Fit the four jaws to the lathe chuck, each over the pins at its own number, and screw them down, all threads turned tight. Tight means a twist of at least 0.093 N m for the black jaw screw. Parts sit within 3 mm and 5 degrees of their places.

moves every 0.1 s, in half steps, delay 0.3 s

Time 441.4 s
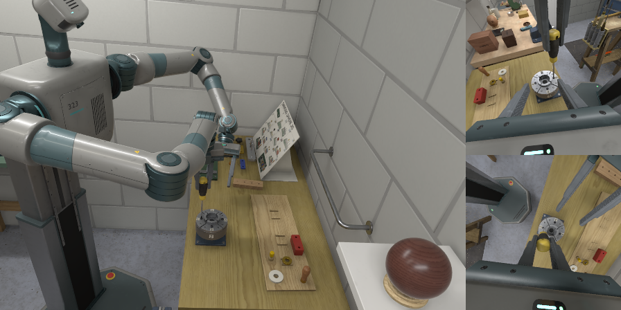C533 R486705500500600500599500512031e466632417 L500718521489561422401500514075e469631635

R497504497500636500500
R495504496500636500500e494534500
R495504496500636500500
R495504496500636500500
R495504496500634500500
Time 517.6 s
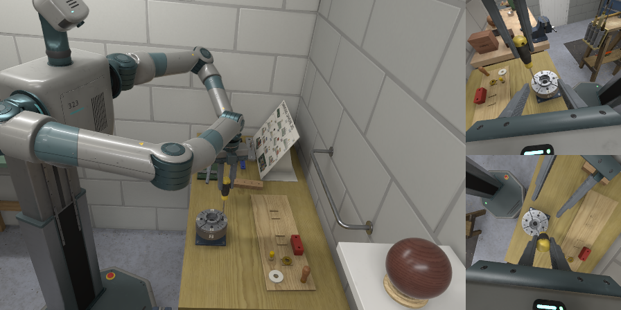C533 R507704501500600500592500539031e468630425 L500718521489561422401500514075e469631635

R497496497500364500500
R497496497500366500500
R497496497500368500500
R497500497498382499500
R497502497498400499500
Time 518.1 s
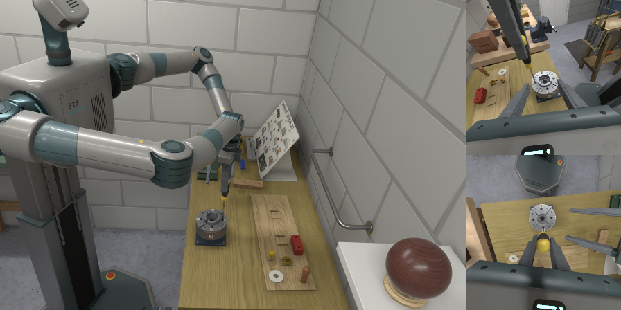C533 R507704501500600500511500599031e468628425 L500718521489561422401500514075e469631635

R496502499500434500500
R496502499500466500500
R496504499500488500500
R496508499
R497506500
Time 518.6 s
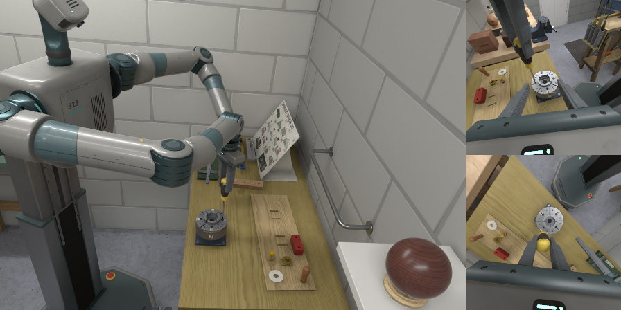C533 R507705500500600500438500579031e468627425 L500718521489561422401500514075e469631635

hold
hold
hold
R497504497501546498500
R497504497501592498500
